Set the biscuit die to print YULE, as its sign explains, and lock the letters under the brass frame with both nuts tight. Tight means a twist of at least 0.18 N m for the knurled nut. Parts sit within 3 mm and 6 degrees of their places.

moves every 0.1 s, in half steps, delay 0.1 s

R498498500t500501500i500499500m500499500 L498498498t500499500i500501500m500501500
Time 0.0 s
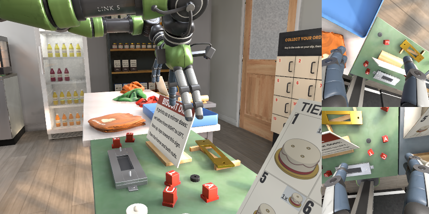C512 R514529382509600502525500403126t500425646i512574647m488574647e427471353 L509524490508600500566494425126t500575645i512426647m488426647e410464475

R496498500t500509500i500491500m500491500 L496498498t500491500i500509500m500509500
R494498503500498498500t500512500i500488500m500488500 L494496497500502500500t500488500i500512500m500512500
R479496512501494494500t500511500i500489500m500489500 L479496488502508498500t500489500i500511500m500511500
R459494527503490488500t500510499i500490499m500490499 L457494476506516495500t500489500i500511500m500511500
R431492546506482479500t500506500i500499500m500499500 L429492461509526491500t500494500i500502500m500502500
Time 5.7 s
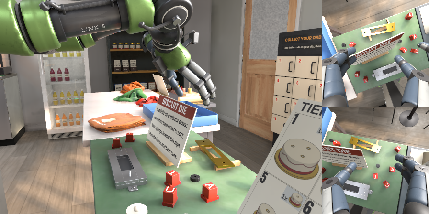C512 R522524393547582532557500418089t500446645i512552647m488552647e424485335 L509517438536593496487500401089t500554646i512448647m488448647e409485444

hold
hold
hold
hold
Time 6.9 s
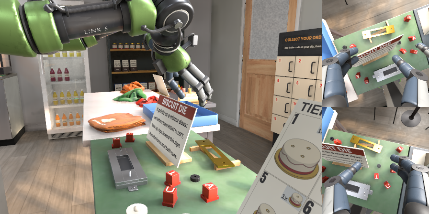C512 R520526396545583533560500420063t500460645i512541647m488541647e424485335 L510514439539592494484500401074t500546646i512455647m488455647e409485444

R412554584488454505500t500509499i500493499m500493499 L524394518493518471500t500489500i500512500m500512500
R407558590488450503500t500502500i500497500m500497500 L522410516493516475500t500496500i500502500m500502500
R403560593488448503500t500507499i500494499m500494499 L513440511496512482500t500490498i500508499m500508499
R401560593488448503500t500519495i500485497m500485497 L507464505t500496499i500504499m500504499
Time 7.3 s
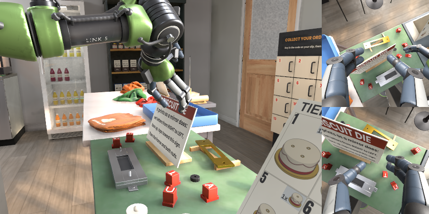C512 R508534408535586537576497435045t500470645i512532646m488532646e426485335 L514499442551585487476500403052t500535646i512466647m488466647e414485445

R401558593488448503500t500503500i500497500m500497500 Lt500491498i500508498m500508498
R401558593488448501500t500495501i500502501m500502501 Lt500480494i500516496m500516496
R401558593488448501500t500489503i500506502m500506502 Lt500496500i500503500m500503500
R401560593488448499500 Lt500505502i500497502m500497502
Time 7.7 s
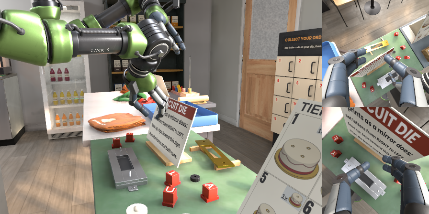C512 R493543423523589539591495459032t500476644i512525646m488525646e429485339 L516495442554583485473500404034t500525644i512474645m488474645e415485446

R401560593488448499500 Li500492502m500492502
R401560593488448497500 Li500495501m500495501
R403558593490448497500
R403558591489448495500
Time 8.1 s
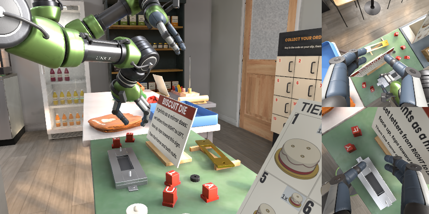C512 R478553437513592538599492486041t500470645i512529647m488529647e435484348 L516495442554583485473500404041t500529645i512472647m488472647e415485446

R410556582489452495500
R421554571491458495500
R443548550494470497500
R463538532
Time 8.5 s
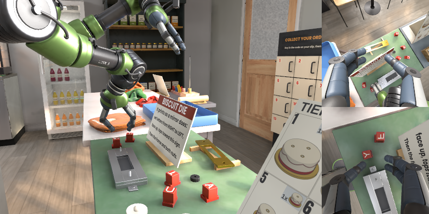C512 R464562451506593535599489512041t500470645i512529647m488529647e439480361 L516495442554583485473500404042t500530646i512471647m488471647e415485446

R479526514498490500500
R490514505500496500500
hold
R498502498
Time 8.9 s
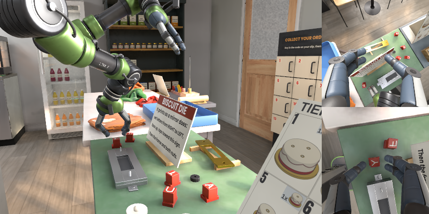C512 R460567455504594534597489520041t500470645i512529647m488529647e441478368 L516495443554583485473500404042t500530646i512471647m488471647e415485446

hold
hold
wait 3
L499498494
R500498496
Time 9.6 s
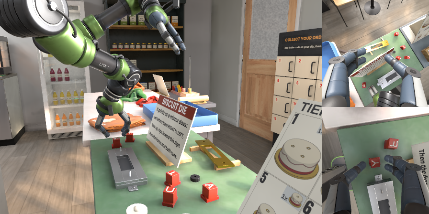C512 R460568455504594534597489520041t500470645i512529647m488529647e441478369 L516495443554583485473500404042t500530646i512471647m488471647e415485446

hold
hold
hold
R500502498
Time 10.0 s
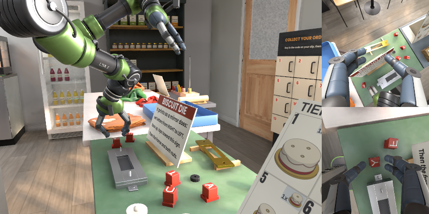C512 R460568455504594534597489520041t500470645i512529647m488529647e441478368 L516495442554583485473500404042t500530646i512471647m488471647e415485446

R500506498
R500516498t500504499i500497499m500497499
R500526498500502500500t500502500i500498500m500498500
R500532496t500503500i500498500m500498500
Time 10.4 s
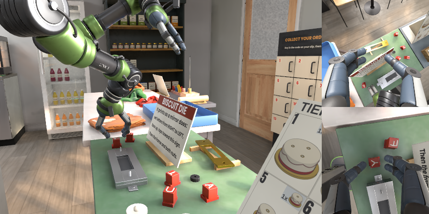C512 R460569455504594534597489520039t500472645i512528646m488528646e441477369 L516495442554583485473500404042t500530646i512471647m488471647e415485446

R500530496t500499500i500501500m500501500 L498498498
R500522498t500500501i500499500m500499500
hold
R498506498i500499500m500499500
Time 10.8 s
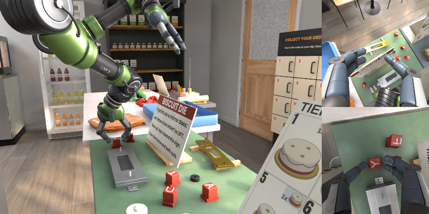C512 R460574455504594534597489519037t500472646i512527646m488527646e442476372 L516494442554583485473500404042t500530646i512471647m488471647e415485446

hold
Rt500500499
Rt500506499i500496500m500496500
hold
Rt500505500i500496500m500496500
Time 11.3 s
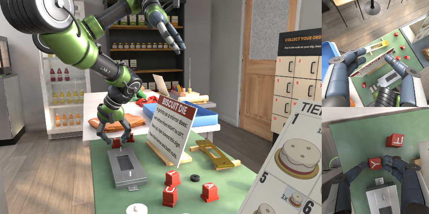C512 R460574455504594534597489519035t500473646i512526646m488526646e443476372 L516494442554583485473500404042t500530646i512471647m488471647e415485446

Rt500505500i500496500m500496500
Rt500504500i500496500m500496500
Rt500505500i500496500m500496500
Rt500499500i500496500m500496500
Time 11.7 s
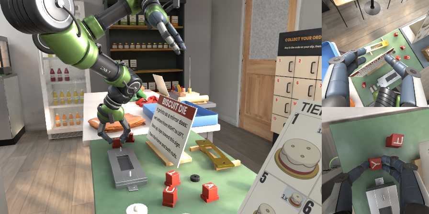C512 R460574455504594534597489519024t500480645i512521646m488521646e443476372 L516494442554583485473500404042t500530646i512471647m488471647e415485446

Rt500502499i500499500m500499500
Rt500506498i500497499m500497499
Rt500510496i500495498m500495498
Rt500509497
Rt500509497i500494498m500493498
